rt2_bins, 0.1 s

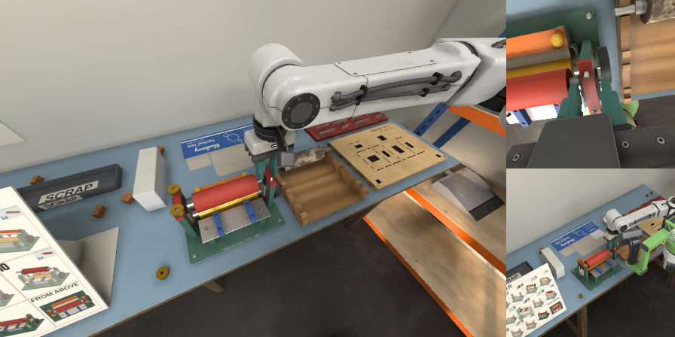R 743 16 148, 0 0 -100, -4 -100 0, 28. Base. Head -25 50. Camera 512 162 478, 58 -27 -76, -43 -91 0

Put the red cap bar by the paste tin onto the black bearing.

0 128 128 128 128 128 128 179 128 128 128 128 128
